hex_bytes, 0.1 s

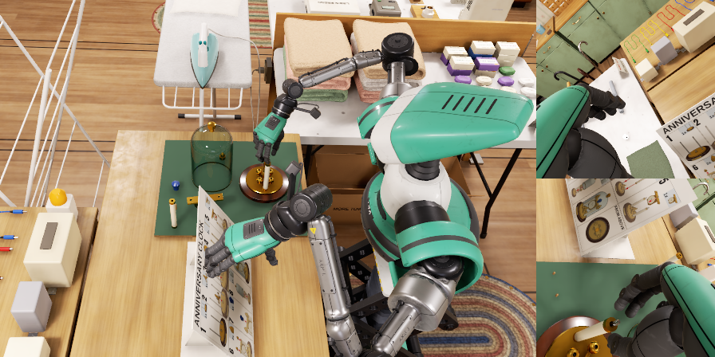R 89 1144 1154, -1 100 0, -60 0 -80, 25, tips 15 26 125, 24 67 125, 6 67 125, -10 41 65, -21 39 59. L 13 844 563, 0 100 0, 100 0 4, 96, tips 15 12 123, 21 -106 124, 4 -106 125, -13 -107 122, -28 -104 102. Base. Camera 1336, 5 73 68, 100 -7 0

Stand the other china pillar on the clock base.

7DE83F7888017F57E5AF3800800800800800800800800800800800800800800800800800800800800800000800800800800800800800800800800800800800800800800800800
